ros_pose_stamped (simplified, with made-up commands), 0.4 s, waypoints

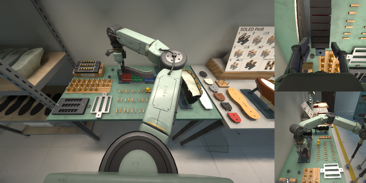R 799 134 117, 0 0 -100, -100 -3 0, 63. Base. Head 1 50. Camera 233 2 542, 64 1 -77, 2 -100 0
pose: {position: {x: 0.7995, y: 0.1336, z: 0.1170}, orientation: {x: 0.717, y: -0.697, z: 0.000, w: 0.000}}
gripper: {position: 0.0628}
base: {forward: 0.0000, left: 0.0000, turn_left: 0.000}
head: {pan: 0.020, tilt: 0.878}

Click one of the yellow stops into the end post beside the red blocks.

pose: {position: {x: 0.7814, y: 0.1029, z: 0.1688}, orientation: {x: 0.717, y: -0.697, z: 0.000, w: 0.000}}
gripper: {position: 0.0418}
base: {forward: 0.0000, left: -0.0001, turn_left: 0.000}
